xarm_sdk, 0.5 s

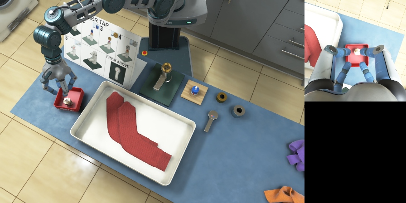R 589 -529 152, 33 -11 -94, -81 -55 -22, 44, tips 0 -31 157, 32 0 157, 0 31 157, -31 0 158. Base. Camera 1047 -143 1057, -39 1 -92, 4 100 0
arm.set_servo_cartesian([589.1, -529.1, 151.7, -166.6, -15.5, -59.5])
arm.set_gripper_position(231)
arm.move_thumb(0.0, -31.2, 156.9)
arm.move_index(31.8, 0.0, 157.2)
arm.move_middle(0.0, 31.4, 157.3)
arm.move_ring(-31.3, 0.0, 157.6)
base.move(0.0, 0.0, 0.0)

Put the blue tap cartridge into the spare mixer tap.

arm.set_servo_cartesian([583.7, -425.4, 186.2, -162.7, -21.1, -61.4])
arm.set_gripper_position(234)
arm.move_thumb(0.0, -31.2, 157.9)
arm.move_index(31.9, 0.0, 157.2)
arm.move_middle(0.0, 31.7, 157.3)
arm.move_ring(-31.2, 0.0, 157.7)
base.move(0.1, 0.0, 0.0)
